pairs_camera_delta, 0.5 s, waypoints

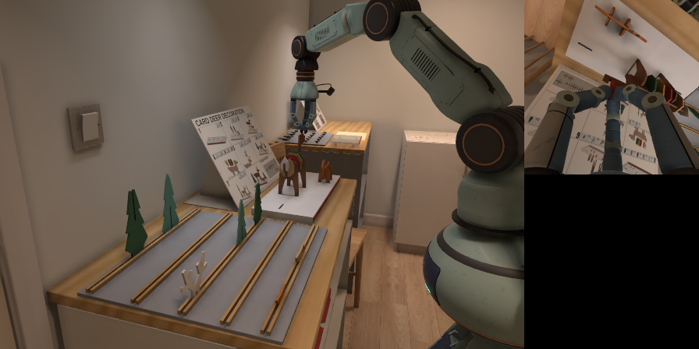R 141 -163 1261, 0 96 29, -35 27 -90, 0, tips 0 -8 145, 5 5 144, -5 5 144. Base. Camera 422, 0 -96 -29

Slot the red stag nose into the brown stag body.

position x=+0 y=+15 z=+4 rotation rx=+0.4 ry=-0.7 rz=-0.4 grip=+39 thumb thumb_x=+0 thumb_y=+30 thumb_z=-22 index index_x=-32 index_y=-21 index_z=-33 middle middle_x=+32 middle_y=-21 middle_z=-33 | base forward=+0 left=+0 turn_left=+0.0
